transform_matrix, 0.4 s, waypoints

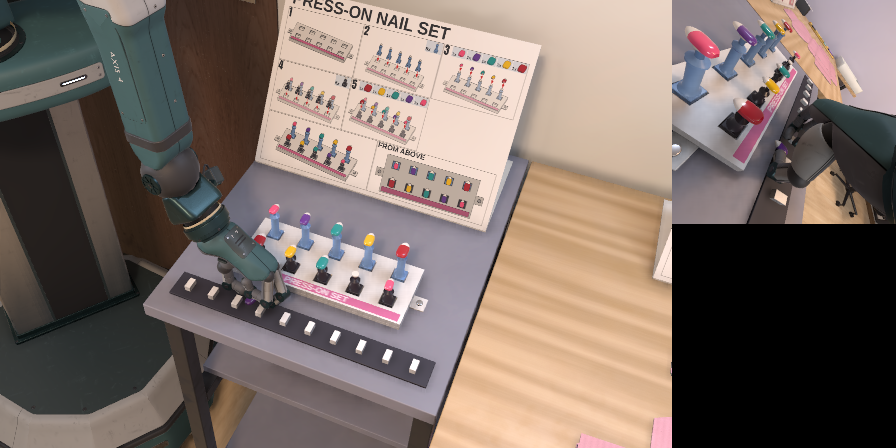R 485 219 -12, 5 -7 -100, 84 54 0, 12, tips 17 28 106, 17 66 108, 6 43 74. Base. Camera 1100 -26 828, -59 37 -72, 51 86 2
matrix: -0.536 0.843 0.048 0.485 0.840 0.538 -0.072 0.219 -0.086 0.002 -0.996 -0.012; gripper: 0.012; thumb: 0.017 0.028 0.106; index: 0.017 0.066 0.108; middle: 0.006 0.043 0.074
base: 0.000 0.000 0.000

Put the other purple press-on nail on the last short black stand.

matrix: -0.535 0.843 0.049 0.484 0.840 0.538 -0.073 0.219 -0.088 0.002 -0.996 -0.016; gripper: 0.008; thumb: 0.017 0.033 0.106; index: 0.017 0.062 0.108
